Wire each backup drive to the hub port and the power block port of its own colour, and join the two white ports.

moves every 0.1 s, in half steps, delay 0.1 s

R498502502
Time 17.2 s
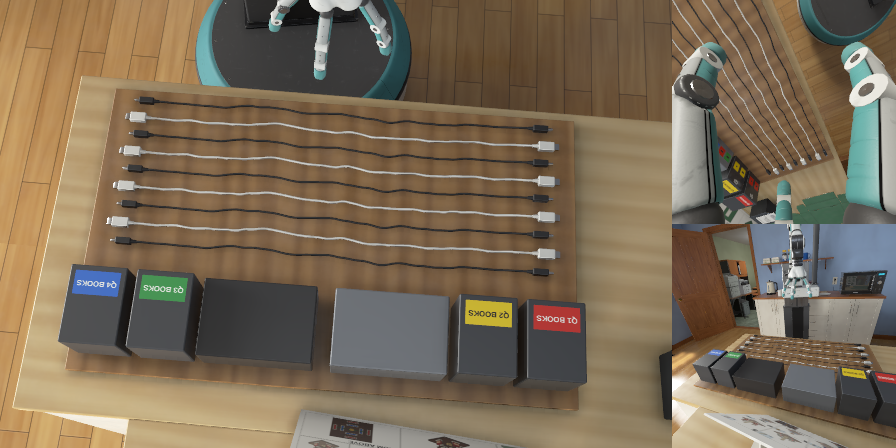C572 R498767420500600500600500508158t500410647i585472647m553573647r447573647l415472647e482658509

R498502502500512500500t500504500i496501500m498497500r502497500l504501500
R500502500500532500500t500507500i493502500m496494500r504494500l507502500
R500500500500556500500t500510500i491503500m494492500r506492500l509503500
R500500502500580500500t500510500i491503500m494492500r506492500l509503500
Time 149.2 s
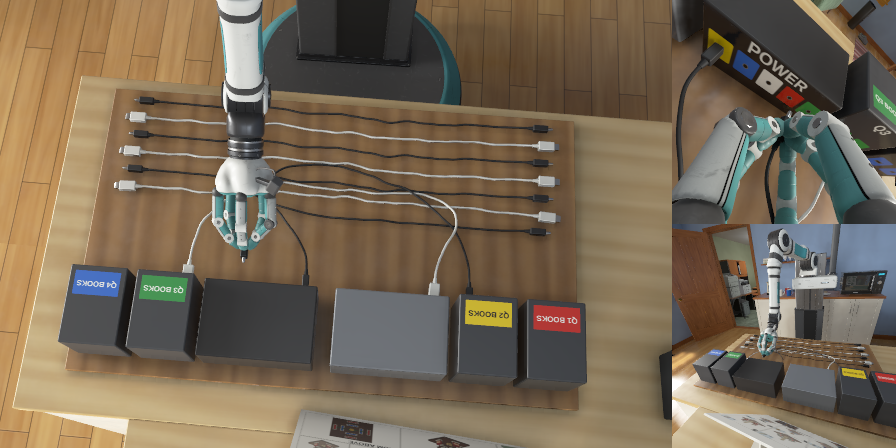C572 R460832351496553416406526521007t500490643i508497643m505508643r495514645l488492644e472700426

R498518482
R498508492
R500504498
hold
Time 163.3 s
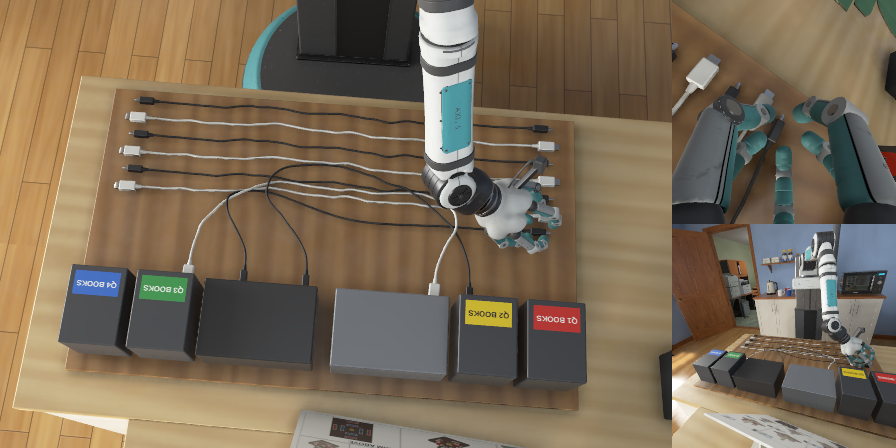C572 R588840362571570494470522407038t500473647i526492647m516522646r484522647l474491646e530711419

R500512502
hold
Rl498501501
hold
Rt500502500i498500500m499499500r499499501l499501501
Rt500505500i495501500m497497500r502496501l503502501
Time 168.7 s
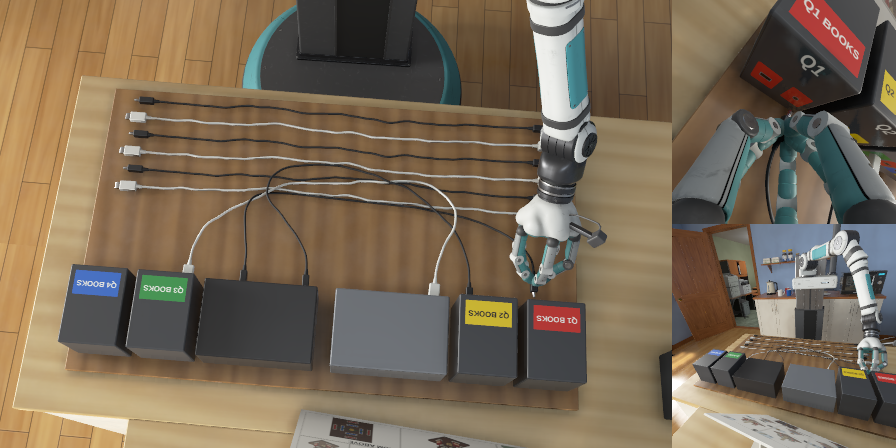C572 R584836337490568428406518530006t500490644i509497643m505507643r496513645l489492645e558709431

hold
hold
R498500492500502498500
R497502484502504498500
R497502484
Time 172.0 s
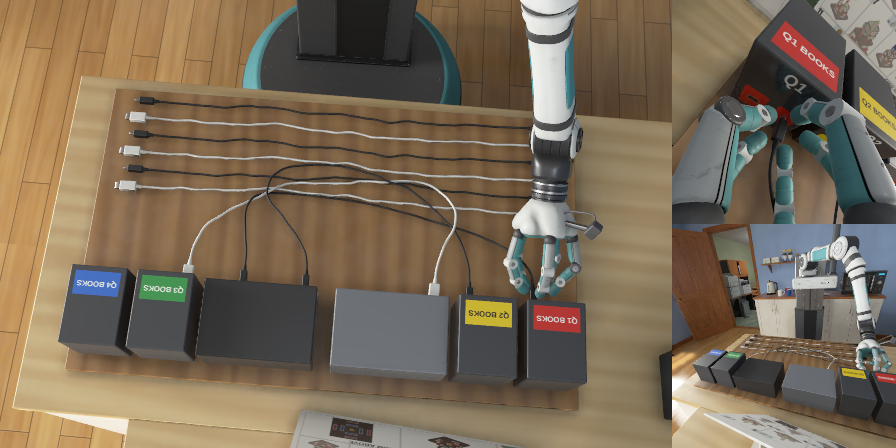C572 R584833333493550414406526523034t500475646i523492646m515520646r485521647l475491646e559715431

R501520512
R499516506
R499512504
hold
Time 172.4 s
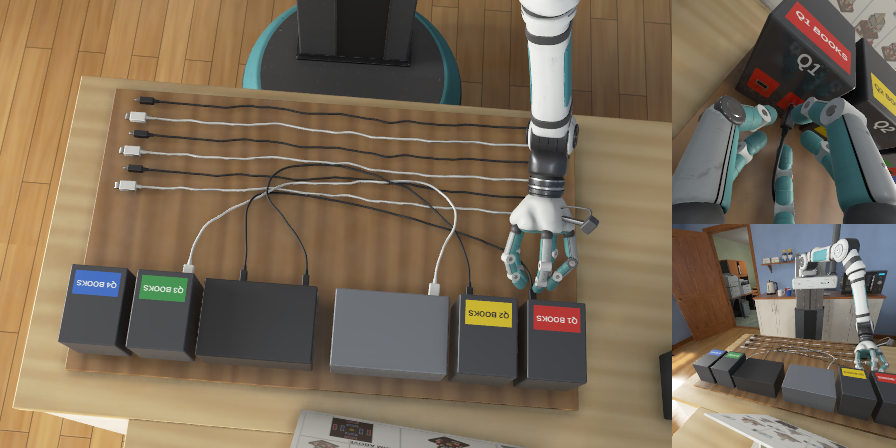C572 R584837337494550413406526522035t500475646i524492646m515521647r485521646l475491646e560717431

hold
Rr499500500
hold
Rt500501500i499500500m499499500r500499500l501501500
R498502500t500504500i496501500m497496500r502496500l504502500
hold
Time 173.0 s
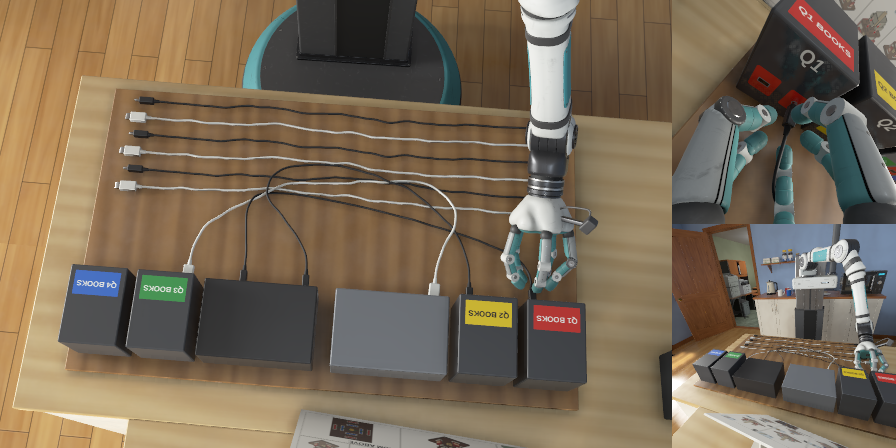C572 R584838337494550413406526522035t500475646i524492646m515521647r485521646l475492646e560718431

R498500500t500504500i496502500r503496500l505501500
Rt500501500i497501499m498497499r502497499l503501499
Rt500506497i491503495m494492495r506492495l510503495
Rt500499500i500500501m499500500r500499500l501500500
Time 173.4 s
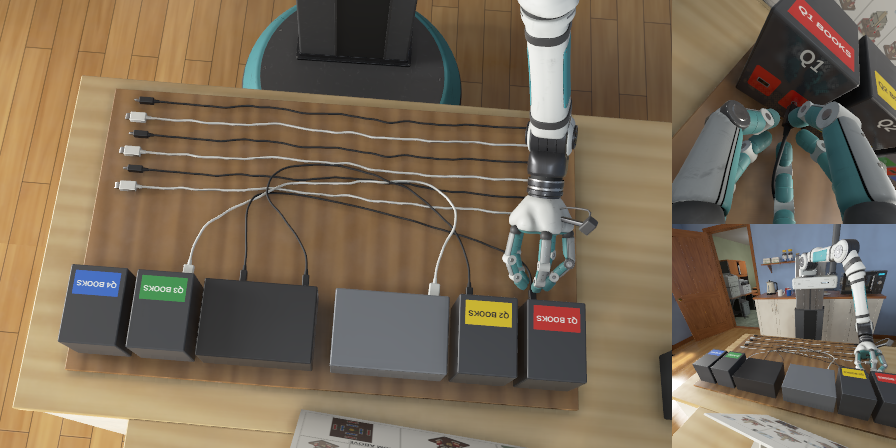C572 R584838337494550413406526522025t500479646i520494646m512516646r488516646l480493646e560718431

R498500498t500504498i494502497m496495497r504495497l506502497
R497500497t500508496i489503494m493491494r507490494l511504494
R497500495t500512494i483506490m490486490r510486490l516506490
R496500491t500495503i506498504m504506504r496505504l494498504
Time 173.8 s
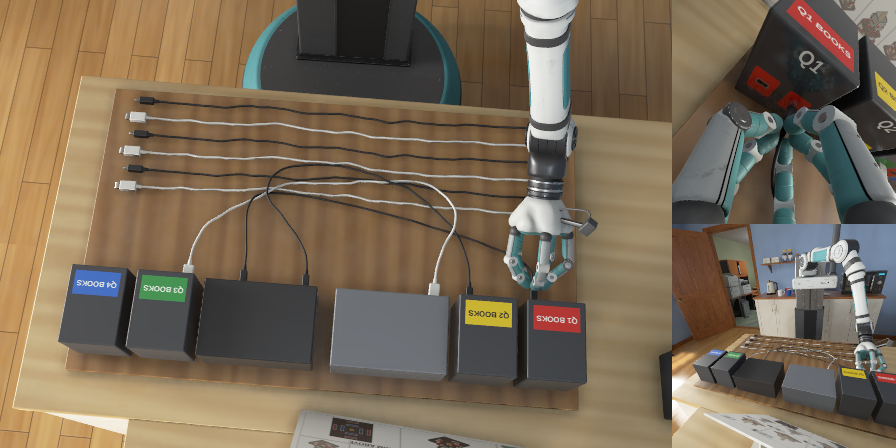C572 R584838336494550413406526522008t500486643i511496641m506509642r493510642l489496642e560718431

R496500489t500493505r494508506l490498506
R497498488m508509506r492509506l488497507
R498500490t500498501i513496507m504504502r496504502l495499502
R496500493i512497506r499501500
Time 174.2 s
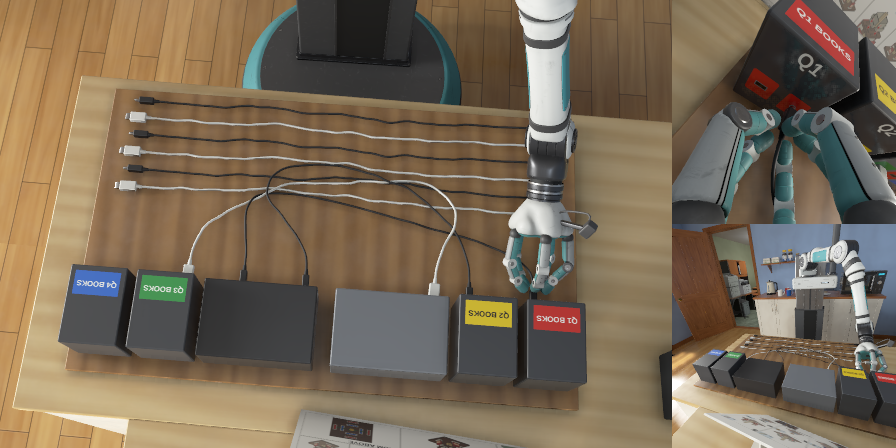C572 R584838334494550413406526522024t500480647i514495644m511516646r488516647l481494647e559719431

Ri503499501l501500499
hold
Rt500501500i497501499m499499500r501498500l502500500
Rt500505500i495502500m497496500r503496500l505501500
Ri495502500r503496500
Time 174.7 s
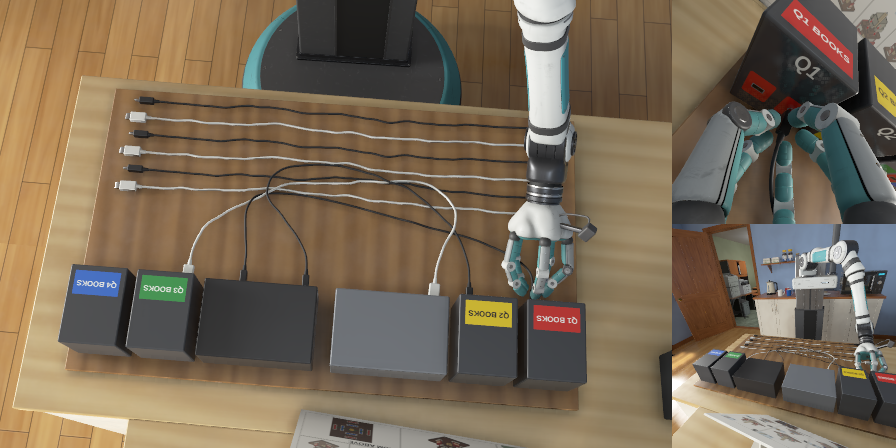C572 R583838334494550413406526522023t500481646i519494647m512516647r488516647l481494647e559719430

Rt500505500i495502500m497496500r504495500l505502500
Rt500505500i494502500m497496500r504495500l503501500
Rt500505500i494502500m497496500r502497500l500500499
Rt500505497i493502496m496494496r505493495l508503496
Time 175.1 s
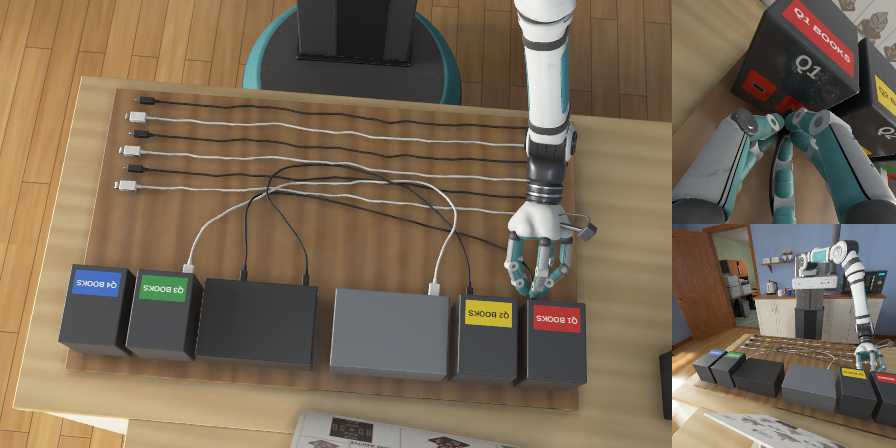C572 R584838334494550413406526522013t500486647i513496647m508512647r492512648l485495647e559719430

Rt500508496i490503494m494491494r508489493l512504494
Rt500508495i489503493m493490493r508488492l513504494
Rt500506497i493502496m495493496r506491495l509503496
Rt500507497i492502496m495492496r506491495l509503496
Rt500508496i491503495m494491495r507490494l510504495
R500498498t500509495i490503494m493490493r508489493l512504494
R499498496i488504493m492489492r508488492l513505493
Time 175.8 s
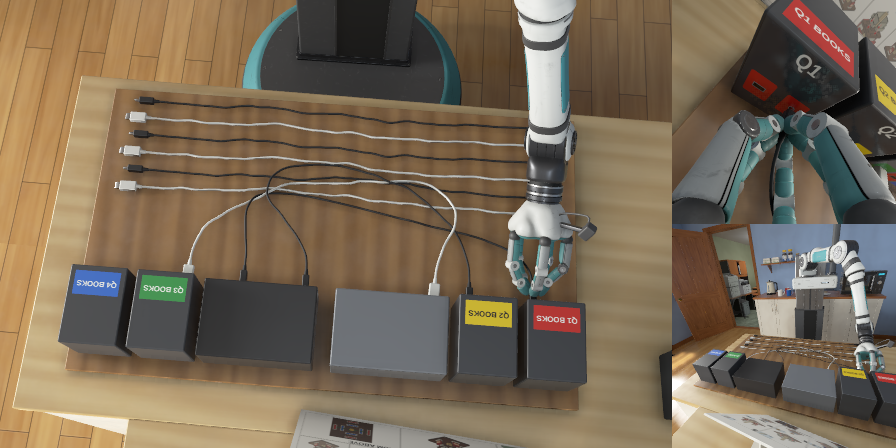C572 R584838334494550414406526522009t500488647i510497646m507510647r493510647l488496646e559719431

R498498492t500510494i487504492m492488491r509487491l514505492
R498498490t500511494i486504491m491487491r510486490l515505491
R497498488t500512493i485505491m491486490r510485489l516505490
R499498486i484505490m490485489r511484488l517506489
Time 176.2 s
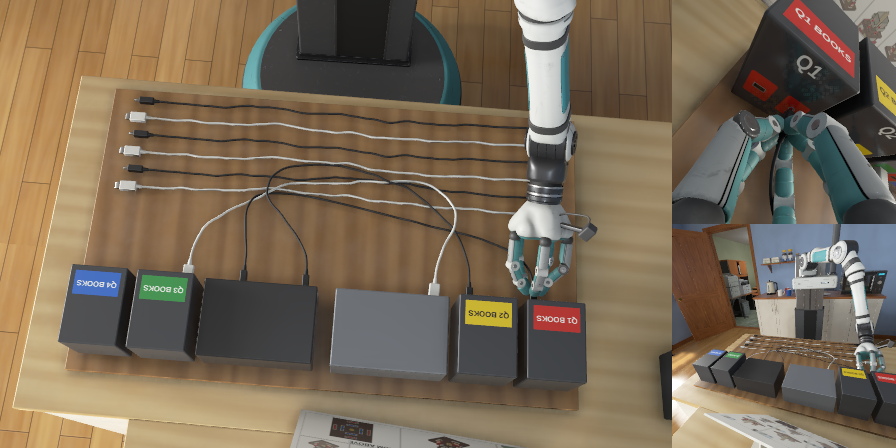C572 R584838334494550414406526522009t500488647i510497646m507510647r493510647l488496646e559719431

R499496484t500513492i483505489m489485488r512483487l518506488
R499498484t500514492i482506488m489484488l519507488
R499498486t500515491i481506487m488483486r513482486l520507487
Ri480506486m488482486r514481485l521507486
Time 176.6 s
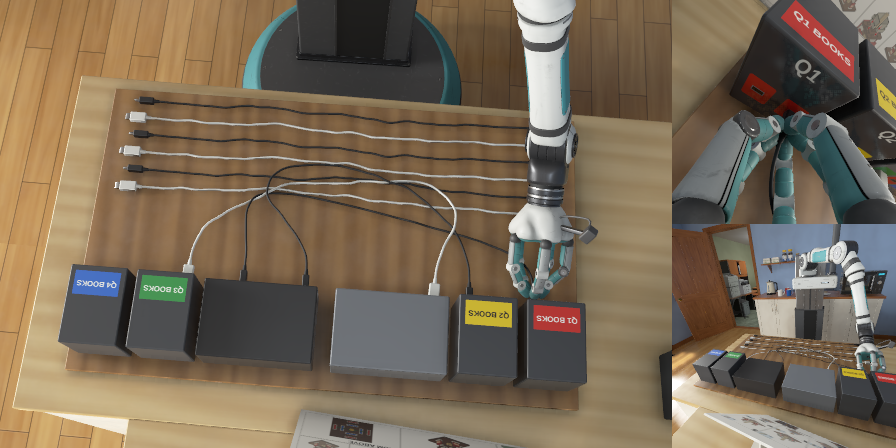C572 R584838333494550414406526522008t500488647i510497646m506510646r493510647l489496646e558719430

Rt500516490i479506485m487481485r514480484l522507485
Rt500517489i478507484m486480484r515479483l523508484
Rt500518489i477507483m486479483r516478482l524508483
hold
Rt500509493i487504489m492488489r510487488l515505489
R497498488t500492498i506498498m504504497r497504497l495499497
R498498490t500480500i520493501m512515500r489515500l482494500
R499498496t500478501i523492502m514518501r487518501l479494501
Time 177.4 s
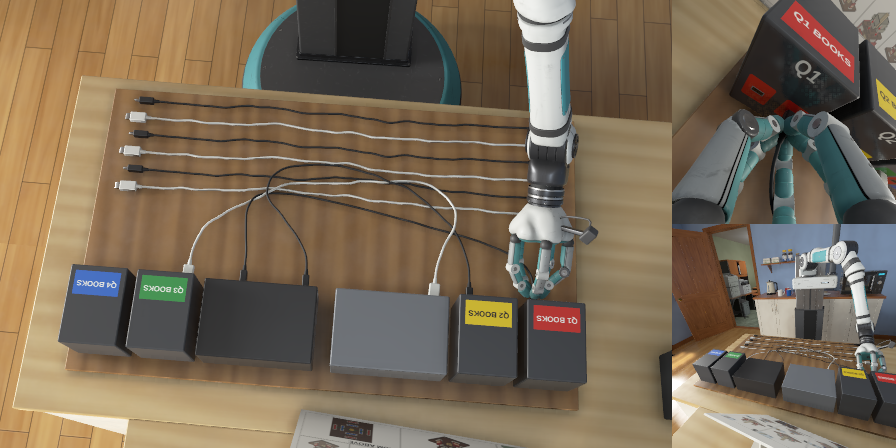C572 R584838333493550414406526522010t500487645i510497644m507510645r493510645l488496645e558720430

R499500504t500485502i518494503r488518503l479493503
R499502515t500495500i508497501m505507501r494508501l491497501
R500500518m501502501r498502500l498499501
R500498520r500499500l502500500
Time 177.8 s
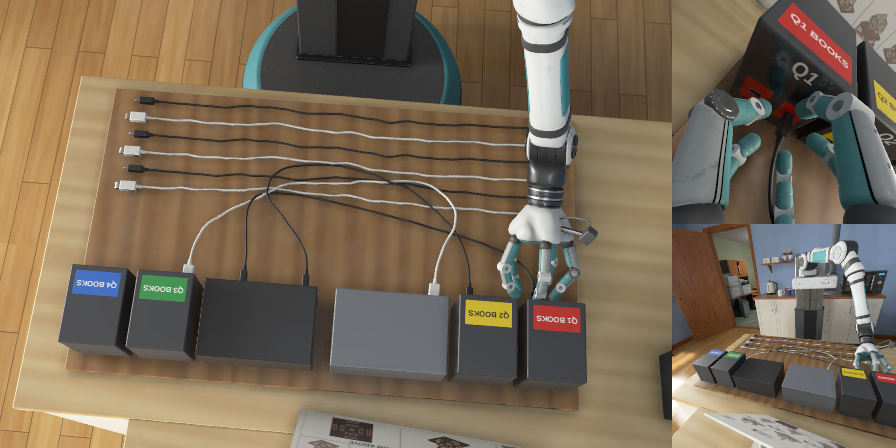C572 R584837333494550413406526522052t500467647i531490647m520527646r480528647l466489646e558719430

R501492522r501499500
R501488524m500499500r501499500
R500482529
R500478531
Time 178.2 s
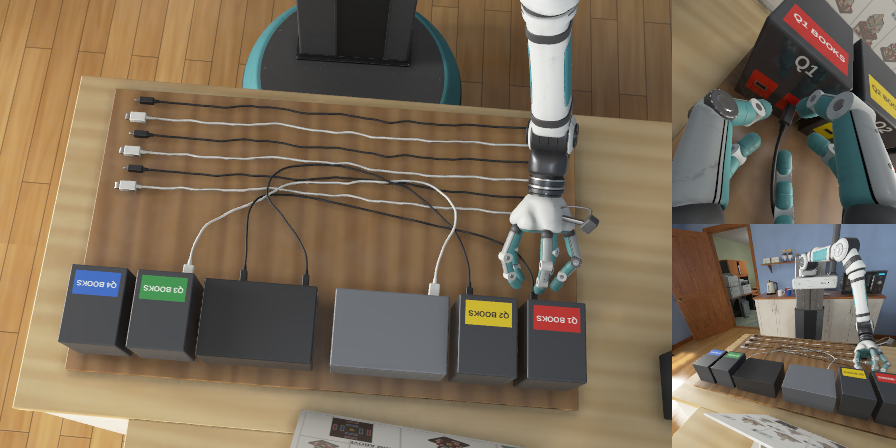C572 R584836337494550413406527522051t500467646i532489647m520527647r480527646l468489646e560716431

R500470529500498500500
R500468529502494500500
R497470525502484500500
R497474523504474499500
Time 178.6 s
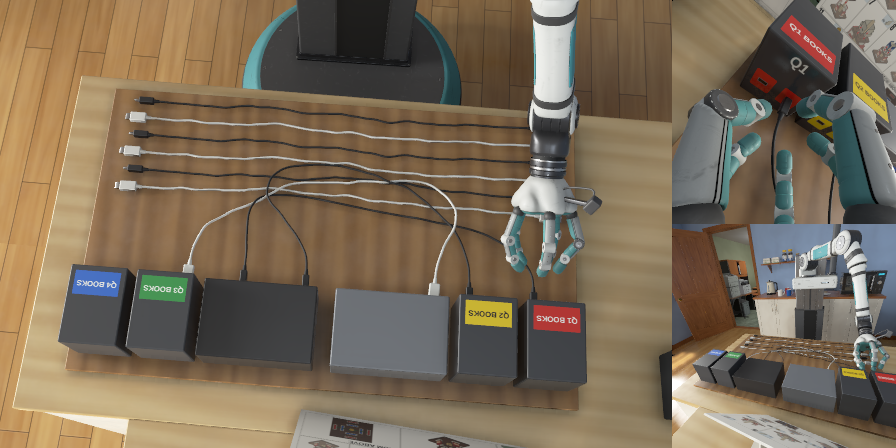C572 R585830343496550414406526520051t500467646i532489647m520527647r481527646l468489646e561708433

R494478522506466501500
R494480522506464501500
R492484522506464501500
R493486524506464501500
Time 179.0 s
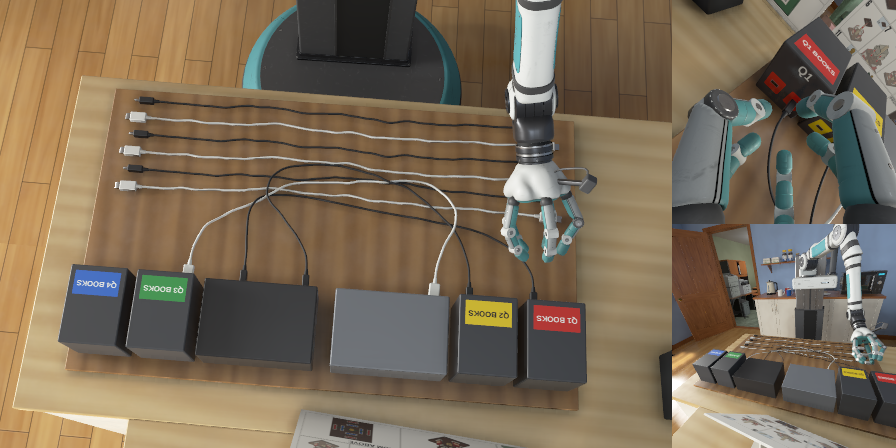C572 R585825348515553417403526499051t500467646i532489647m520527647r481527646l468489646e555698432

R491488524506464501500
R489490527504462501500
R489494527505462503500
R489496527505464503500
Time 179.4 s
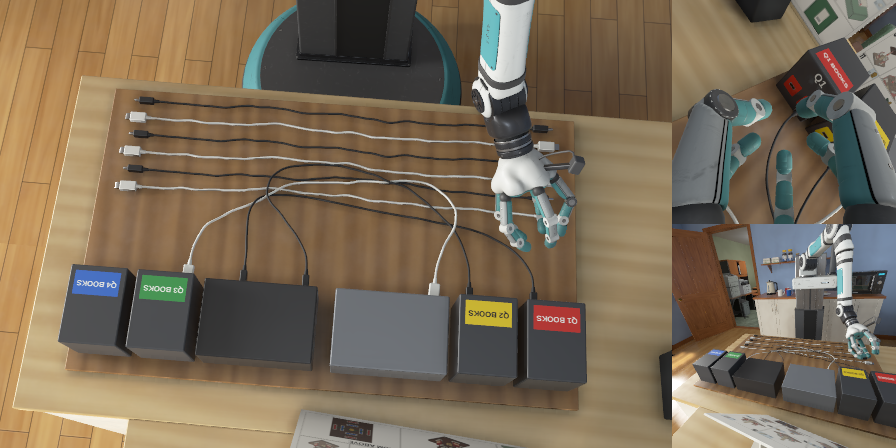C572 R584822354535557426407525475051t500467646i532489647m520527647r481527646l468489646e546691430

R489498527507464503500
R487498525505462503500
R487498525505462503500
R487500527505464503500
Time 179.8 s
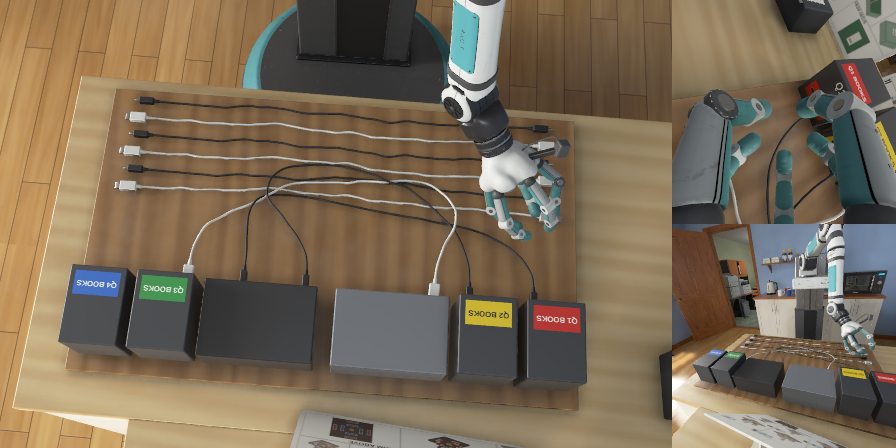C572 R582821359552561440416524452051t500467646i532489647m520527647r481527646l468489646e538688428

R487502527505464503500
R487502525503462503500
R489504525503462505500
R489506525503464505500
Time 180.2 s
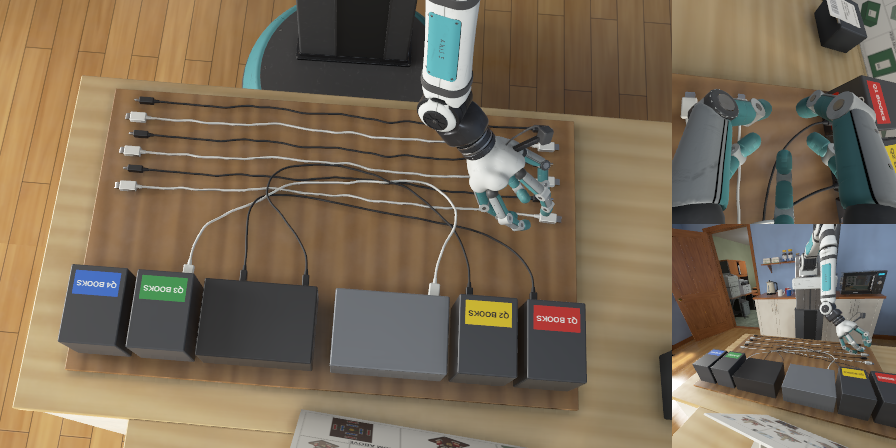C572 R580822365564564457431524432050t500467646i532489647m520527647r481527646l468489646e530687426

R489512523503464505500
R490518521503462505500
R490524512503464505500
R491530508501466504500
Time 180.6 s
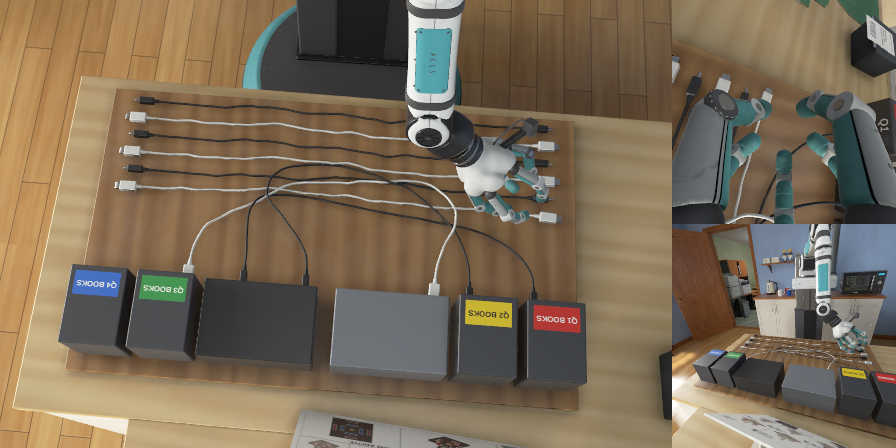C572 R578824370570567477451523416050t500467646i532489647m520527647r481527646l468489646e526689424

R491534506501478504500
R493532504500490502500
R497520503
hold
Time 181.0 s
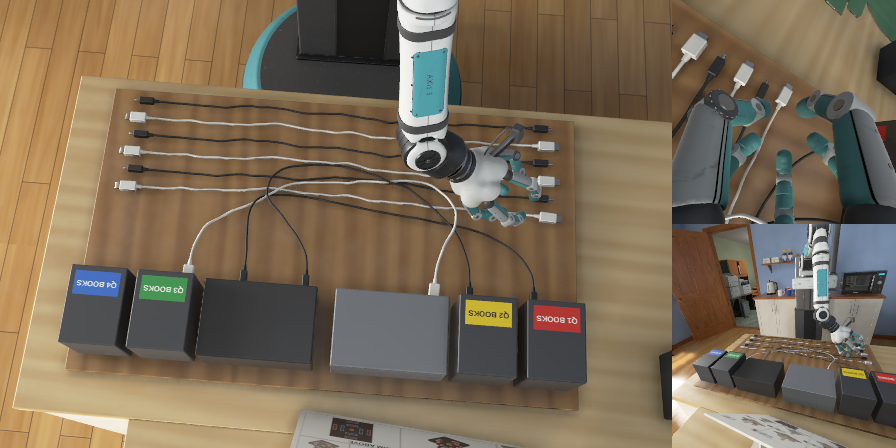C572 R576831372571569489465522409051t500467646i532489647m520527647r481527646l468489646e524696421

hold
R514502499
R532508495
R550512493
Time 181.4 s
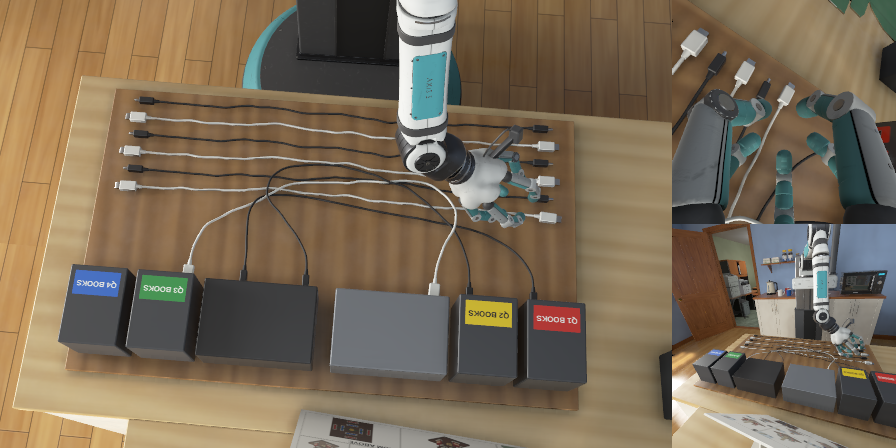C572 R577832371571569490465522409051t500467646i532489647m520527647r481527646l468489646e525697420

R560514493500502500500
R560520493
R552524493
R534530497
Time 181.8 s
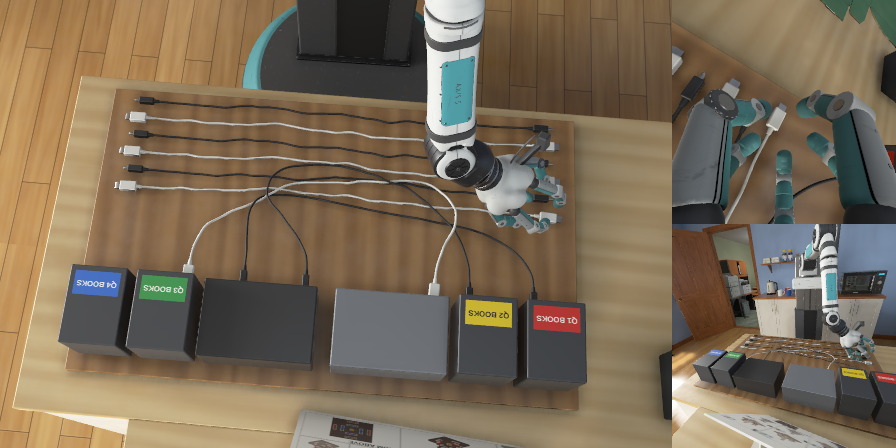C572 R589835370571570489465522409051t500467646i532489647m520527647r481527646l468489646e532701421

R520532498
R510530500
R505524503l498500501
R503516503l496500502
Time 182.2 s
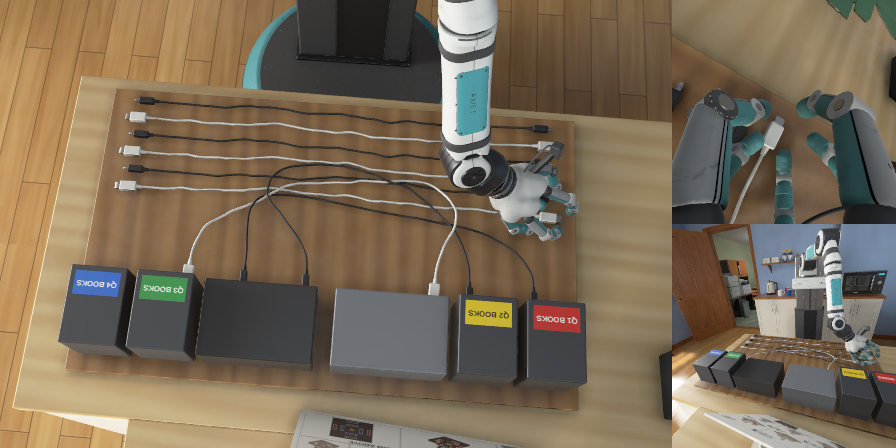C572 R595841369571570489464522409051t500467646i532489647m520527647r481527646l472490645e536708421

hold
R498506502r497501502
Rr496502502
Rt500501501i498501500m499499500r497500502l498501502
R498510502t500504500i495502500m497496500r500498501l502502501
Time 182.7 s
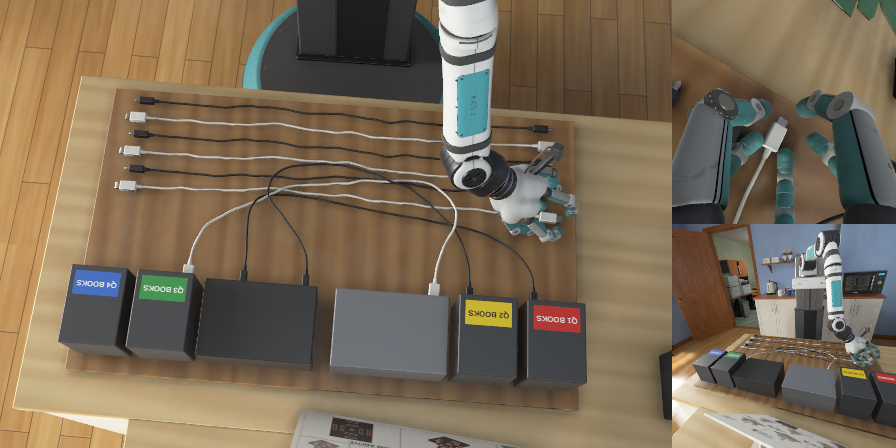C572 R595842369571570489464522409048t500467646i532489647m520527647r483525646l472489646e536709420

R499514504t500508500i492503500m495493500r502495501l505503501
R499514504t500510500i490503500m493491500r503493501l507504501
R501514504t500511500i489504500m493491500r503492501l507505501
R500512502t500505500i495502500m496495500r496501501l496501501
